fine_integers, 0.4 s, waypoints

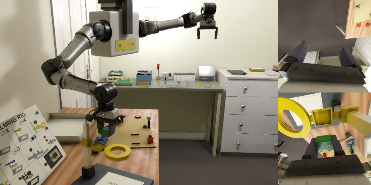R 422 -549 233, -4 0 -100, -97 -22 4, 42. L 522 280 592, 4 -7 -100, -97 -25 -2, 94. Base. Camera 1120 -1256 691, -57 77 -28, 81 59 0
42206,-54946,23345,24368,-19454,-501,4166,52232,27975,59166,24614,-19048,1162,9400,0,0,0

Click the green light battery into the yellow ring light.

42730,-59928,22886,23903,-19930,-498,3229,52237,27988,59174,24617,-19053,1157,9400,-11,16,0
